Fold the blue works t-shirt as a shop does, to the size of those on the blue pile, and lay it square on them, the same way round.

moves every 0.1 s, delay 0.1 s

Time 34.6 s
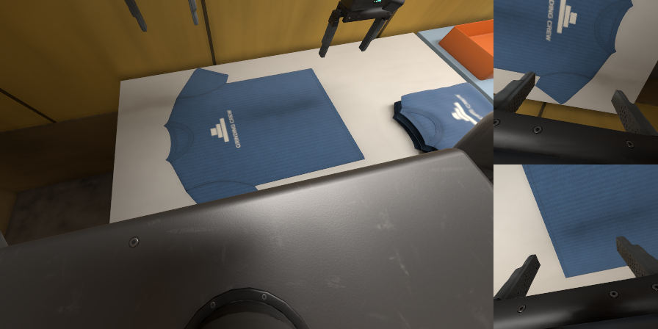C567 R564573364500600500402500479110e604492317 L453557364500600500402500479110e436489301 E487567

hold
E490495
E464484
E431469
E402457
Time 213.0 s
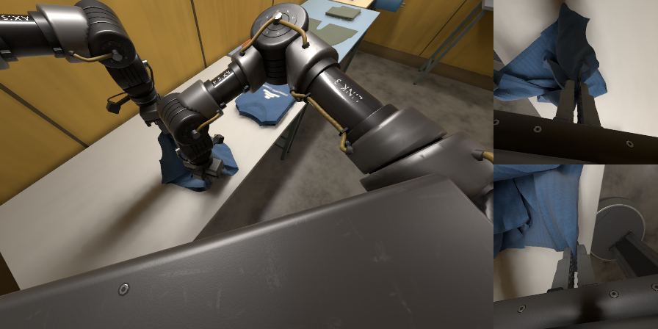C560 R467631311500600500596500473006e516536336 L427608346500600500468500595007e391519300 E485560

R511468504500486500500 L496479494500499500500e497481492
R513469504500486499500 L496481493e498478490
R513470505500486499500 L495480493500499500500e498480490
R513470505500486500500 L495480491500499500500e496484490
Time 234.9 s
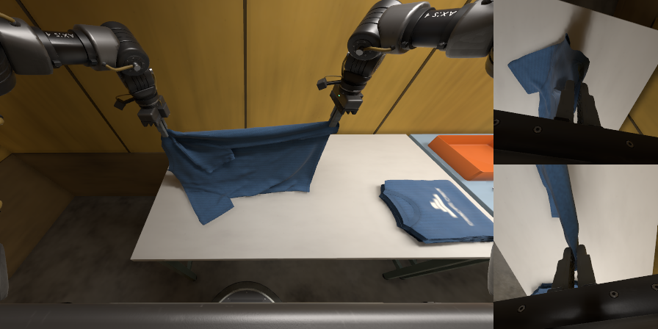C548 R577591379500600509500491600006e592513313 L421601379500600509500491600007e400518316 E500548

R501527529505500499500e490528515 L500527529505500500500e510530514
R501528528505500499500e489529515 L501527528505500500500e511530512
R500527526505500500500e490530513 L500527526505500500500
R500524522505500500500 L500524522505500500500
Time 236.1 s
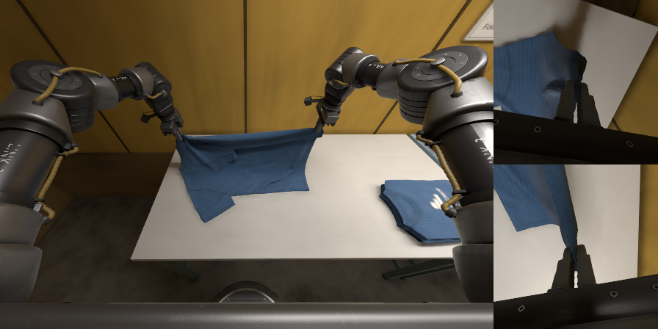C548 R577611399500598520500480598006e584532323 L422621398500598521500479598007e409537324 E500548

hold
R500500500
hold
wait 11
R500500498500499499500 L499500496500499500500
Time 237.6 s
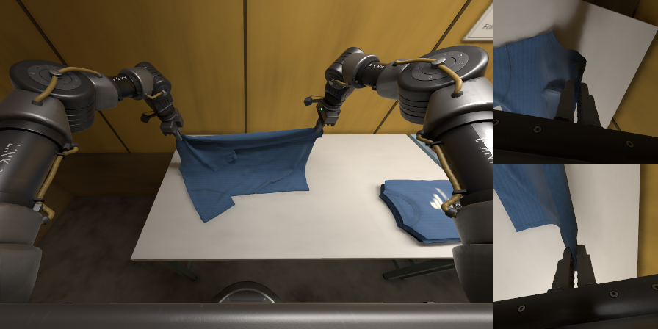C548 R577612399500598521500479598006e584532323 L422621398500598521500479598007e409537324 E500548

R500500496 L499500491
R500500493500499500500 L499499486500499499500
R500501491500498500500 L500499482500498499500
R500502488 L500501477
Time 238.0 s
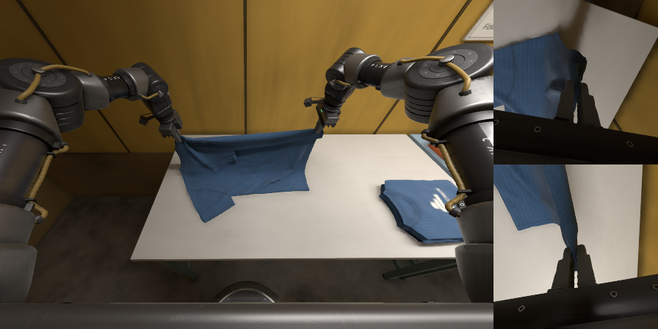C548 R577612396500598520498480598006e587531321 L422621393501598521498479598007e402535322 E500548

R500503485500498500500 L500502474500498500500
R500505481501498500500 L500503472
R500508479 L500505472500498499500
R500512478501499499500 L499510471
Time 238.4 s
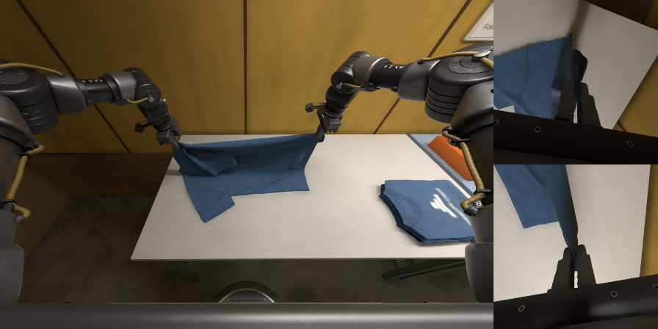C548 R577614389500598521495479598006e596529318 L422622382500598521495479598007e391534318 E500548

R500517477 L499514472501499500500e480503490
R499520476501499500500 L499517474e483503491
R500520476 L500518477502500500500
R501522476502500500500 L500520477
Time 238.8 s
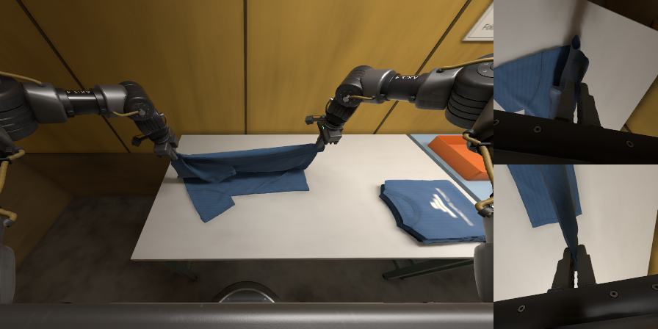C548 R577622380501597523494477597006e605531314 L421629371500597523495477597007e384536314 E500548

R500523477 L500520478501500500500
R499526476502501500500 L499522478501501500500
R499525477502501501500 L498522480502501500500
R500526476502501501500 L499523480502501500500
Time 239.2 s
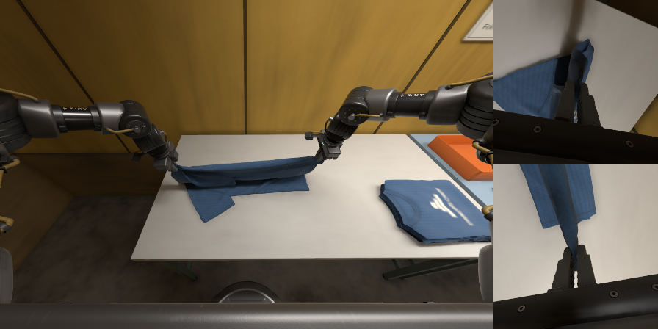C548 R576632370501597526495474597006e612537312 L421638363501597525495475597007e379542311 E500548

R500525476502500500500 L499522479503500500500
R500525475503500500500 L499521478503500500500
R500524475503501500500 L499521479503501500500
R500524474504501500500 L499521479504501500500e492512495
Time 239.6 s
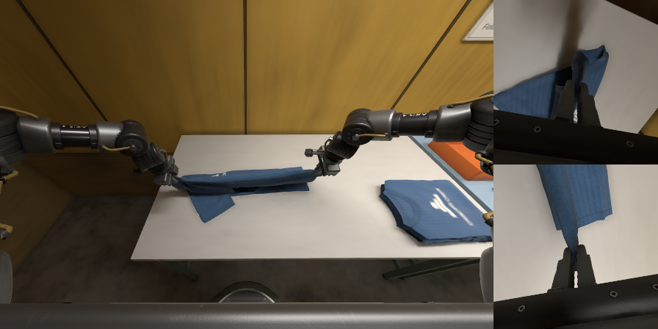C548 R576641361501596529496471596006e616541310 L421646355501596529496471596007e375546309 E500548

R500524474504501500500e516524490 L500521479505501500500e492514495
R500524475505500500500 L499519478505500500500
R501523476505500500500 L500518477504500500500
R500521476505500500500 L500518477504500500500e488523489
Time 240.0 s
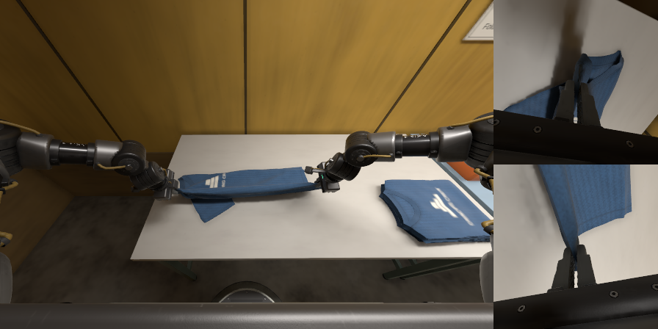C548 R576652350501593536497464593006e622552305 L420655345501593536497464593007e370554306 E500548

R499521475504500500500 L499518476505500500500e487526486
R499521476504500500500 L498517477504501500500e488522486
R500522477503500500500e511525489 L499518479503501500500
R500519480502501501500e510526487 L500516483
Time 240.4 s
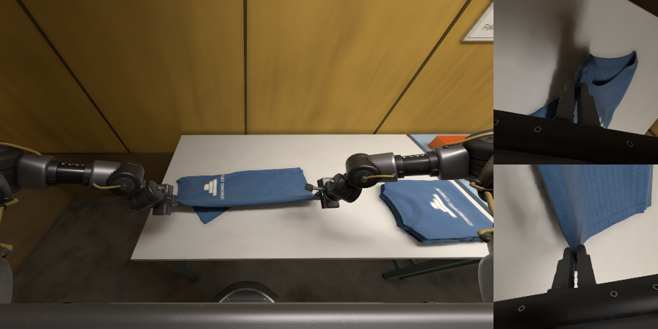C548 R576662340501591541497459591006e626561302 L420663336501591541497459591007e366563301 E500548

R501516482e508520489 L500514486502500501500
R500513486501501500500 L500510490
R500509490501500500500 L499508492501501500500
R499504495 L499504497
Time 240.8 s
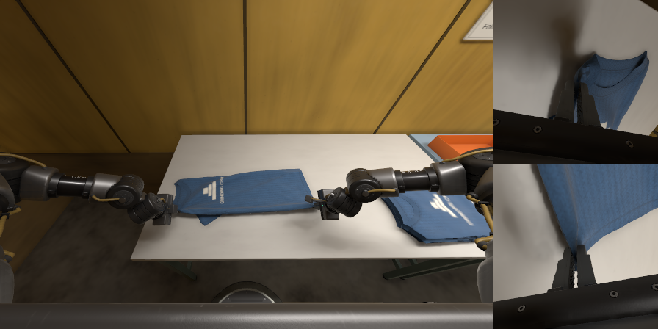C548 R575667334501591542498458591006e628567299 L420667331501590543498457590007e365568299 E500548

hold
R500500499
hold
hold
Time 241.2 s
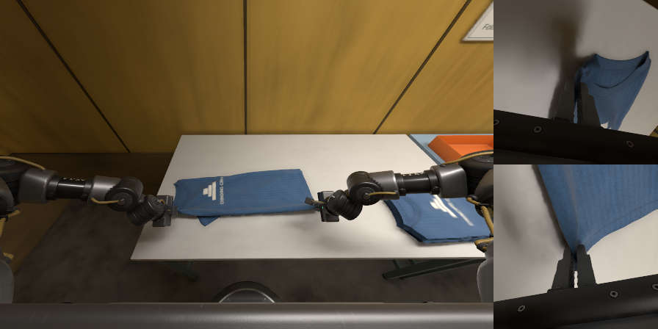C548 R575667333501591542498458591006e628568298 L420668331501590543498457590007e365568299 E500548

hold
hold
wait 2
R500505497497500500500 L500504496497500500500
R500509493494500500500 L500508493494500500500
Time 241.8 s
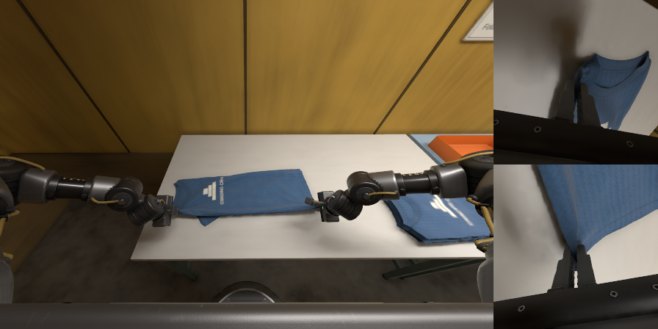C548 R575668333501591541498459591006e628568299 L420668331501591541498459591007e365568299 E500548

R500512490492500500500 L500511491491500500500
R500511489491500500514 L500510491490500500513
R500508492488500500500 L500507493488500500500
R500503495486500500527 L500503495487500501526
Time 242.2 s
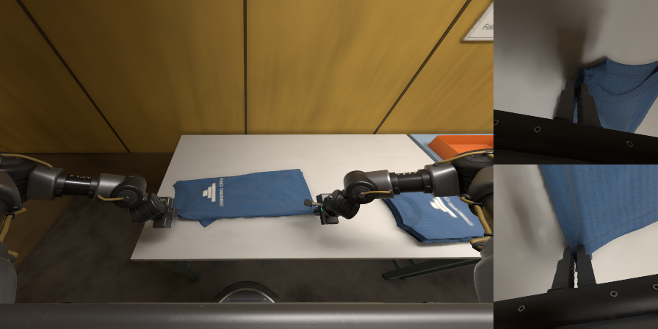C548 R575672329500596528498472596009e625568301 L420672327501596528498472596007e368568302 E500548

R500500496486500500500 L500501495486500501500
R499499494486500500523 L500500494485500501539
R500500492487500500500 L500500493487500500500
R500499492489500500511 L500499492489500500526
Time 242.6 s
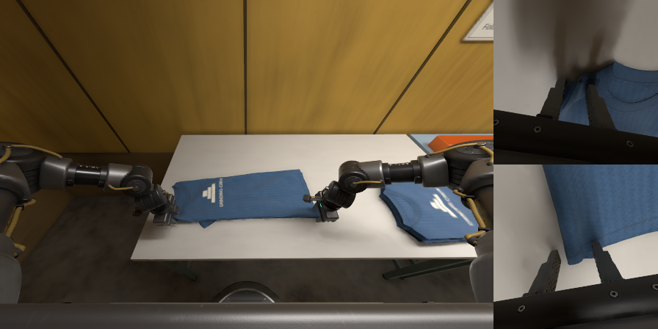C548 R575673327500600509498491600046e622566305 L420673325501600509499491600045e372566306 E500548

R500498492492500500500 L499498492492500500500
R500495494494500500500 L500495494494500500500
R500490496 L500490496e502490503
R499484499 L500484498
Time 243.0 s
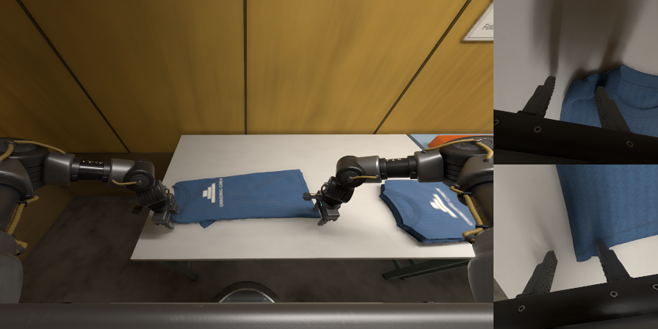C548 R575671324500600500498500600057e621565306 L420671323500600500498500600057e373565307 E500548

R499480505500499500500 L500479502500498500500
R498478514500497500500 L501478506500496500500
R496480524500496500500 L502480511500496500500
R494484530500496500500 L503485514499496501500
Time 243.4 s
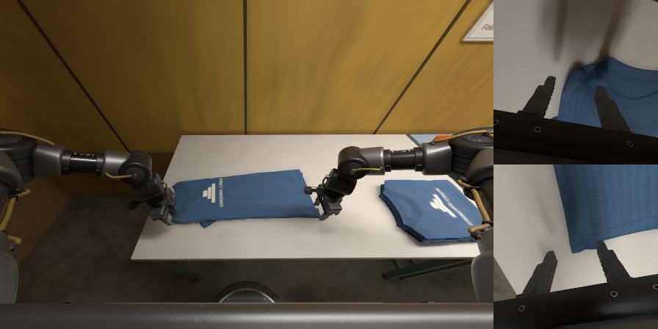C548 R575663328500600500495500600057e621560307 L420663324501600500495500600057e372559308 E500548

R494490528 L503490514
R496494520 L502494510500499500500
R498497510
L500499501
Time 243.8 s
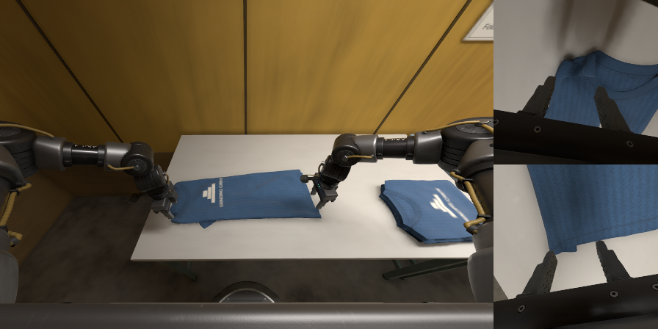C548 R573659338500600500493500600057e616557310 L421659328500600500492500600057e374556309 E500548

hold
hold
hold
hold
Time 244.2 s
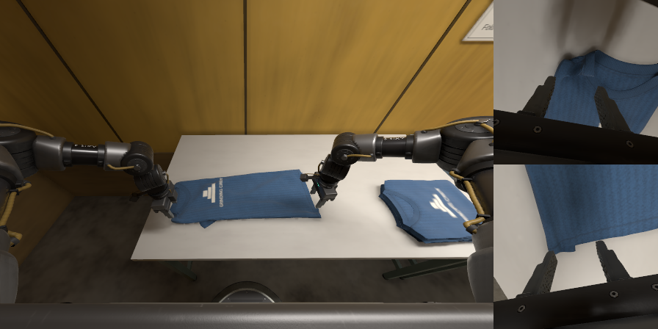C548 R573659338500600500493500600057e616556311 L421659329500600500492500600057e374556309 E500548

R500504500500499500500 L502503499
R500508501499499500497 L504507497
R499513501499499500500e492505505 L506513496500499500500
R499517502499499500500e493507504 L508517495
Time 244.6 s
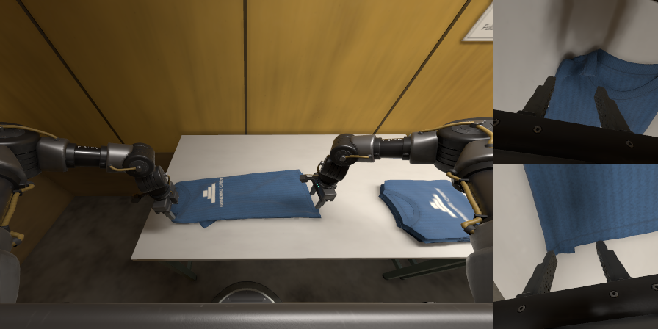C548 R572662339500600499492501600054e614558312 L422662328500600500492500600057e375558310 E500548

R499519502499499500500 L509519494500499500500
R499520502498499500500 L510519493500499500500
R499518502499499500500 L510518494500499500500e509511505
R499518501499499500497 L509518494500499500500
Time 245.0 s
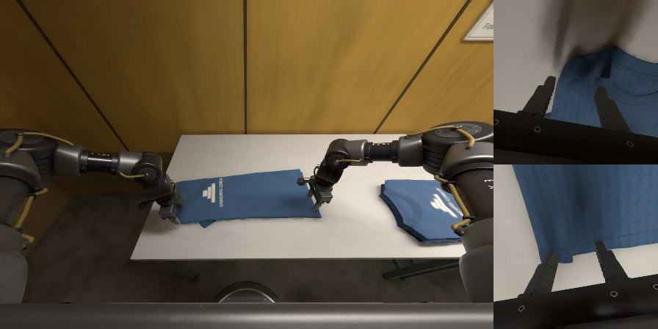C548 R572670339500600497490503599054e611563313 L426670325500600500490500600057e379564312 E500548

R500515502499499500500 L507514495
R499511501 L505511496500499500500
R499506501 L502507498
R500505500 L501505499
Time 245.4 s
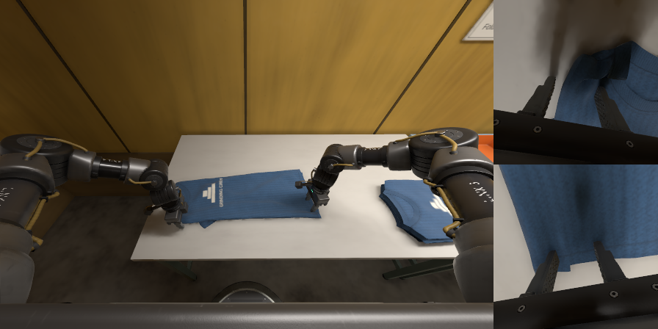C548 R572675340500600496489504599051e609566314 L428675324500600500489500599057e381568312 E500548

hold
R500503500500500500492 L500503500500500500492
R500503501 L500503501
R500503502499500500490 L500502502499500500487
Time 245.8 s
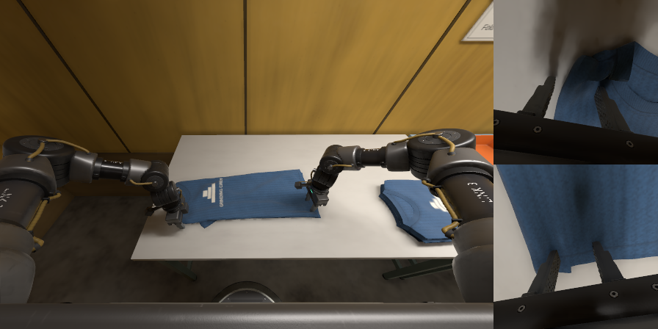C548 R572675341500600496489504599043e608567314 L428675324500600501489499599056e381568313 E500548

R500503503499500500496 L500502503
R500503503500500500497 L499502503499500500490
R500503504 L499503504500500500490
R500503504500500500490 L500503504499500500497
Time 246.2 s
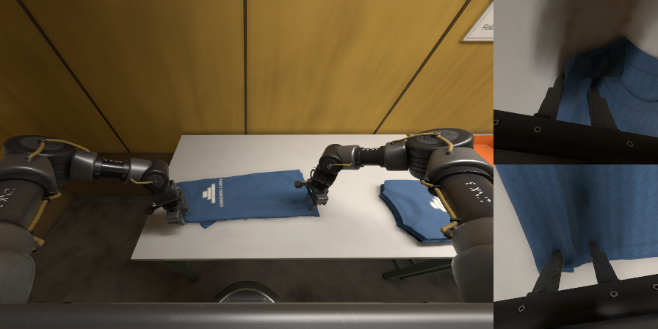C548 R572675341500600496489504599039e608567315 L428675326500600501489499599034e382568313 E500548

R500503504 L499502504
R499503504500500500494 L499502504499500500493
R499503504 L499503504
R499503504500500500495 L500503504500500500495
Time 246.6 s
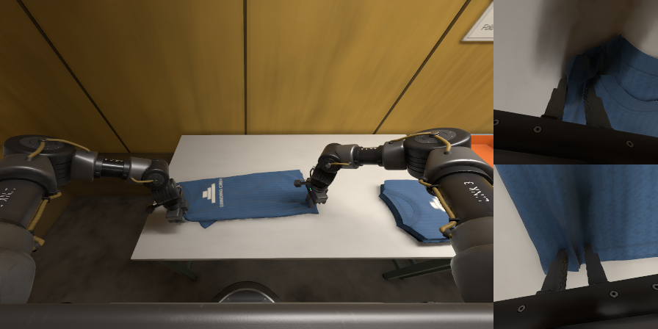C548 R572675343500600495489504599024e607567315 L428675327500600500489500599024e382568313 E500548

R500503504 L499502504
R500503504500500500494 L499502504499500501494
R500503504 L499503504
R500503504500500500493 L500503504500500500493
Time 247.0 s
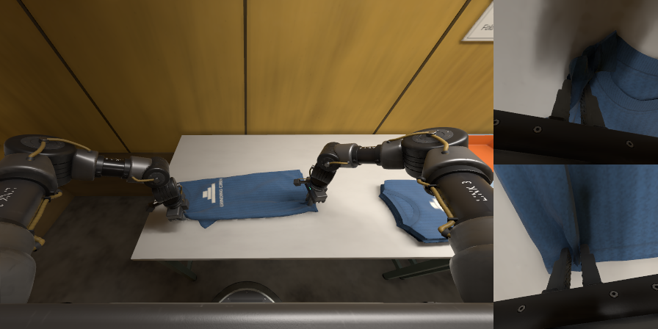C548 R571675344500600495489505599015e606567316 L428675328500600500489500599014e383568314 E500548

R500503505500500500493 L500503505500500500493
R499503505 L499503505
R499503504
hold
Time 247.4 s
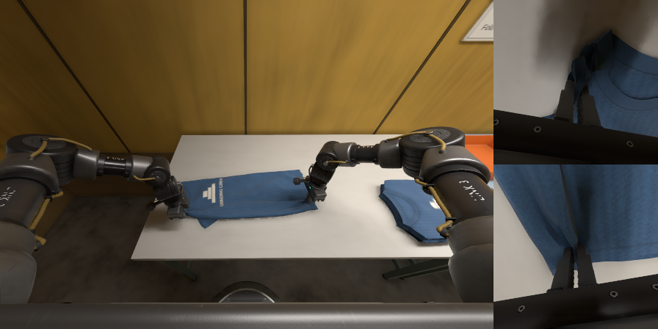C548 R571675346500600495489505599007e605567316 L428675330500600500489500599007e383568314 E500548

hold
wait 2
R500499503504500500500 L499499503
R499494505506500500500 L499494504501500500500
R499488507506500500500 L499488507502500500500
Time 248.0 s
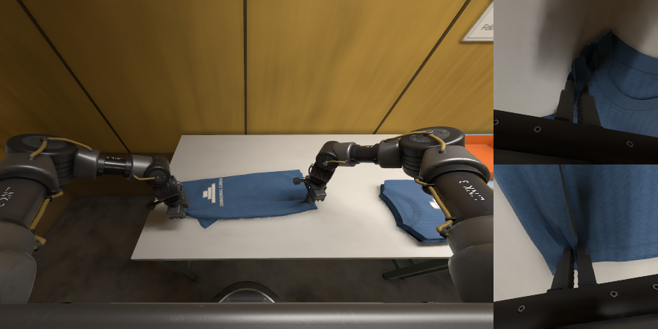C548 R571675346500600498489502599006e607566315 L428674330500600500489500599007e382567313 E500548

R499482508504500500500 L499482508503500500500
R499478511503500500495 L498478511503500500500
R498477515503500500500 L498477514503500500500e497480501
R497478518503500500500 L498478519503500500500
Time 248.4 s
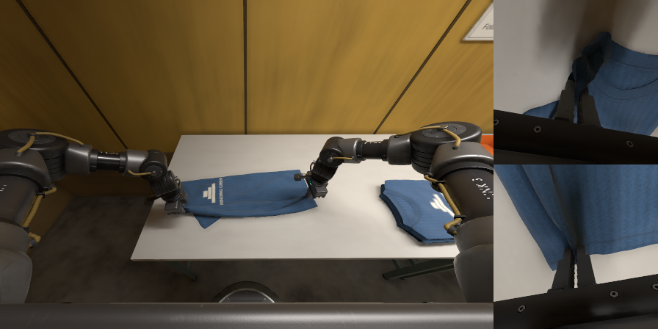C548 R571668349500600503489497599005e608562315 L427668333500600504489496599007e381563313 E500548

R497478521 L498478522
R498479523502500500500 L497479522501500500500
R497479524502500500500 L497479523502500500500
R498479523502500500500 L497479523
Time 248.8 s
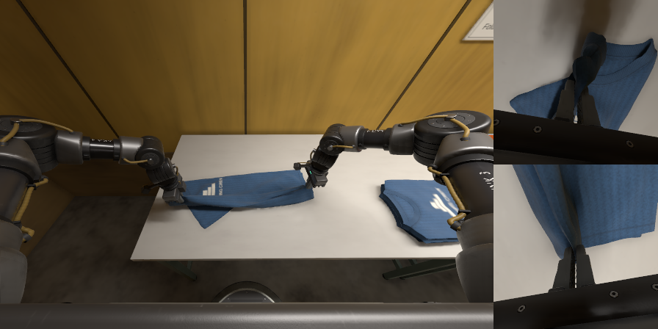C548 R570658359500600507489493599004e605555317 L426658343500600507489493599007e381554314 E500548

R497478522502500500500 L497478522502500500500
R498478521502500500500 L497478521502500500500
R498478521502500500500 L498479521502500500500
R498477521502500500500 L498478522502500500500
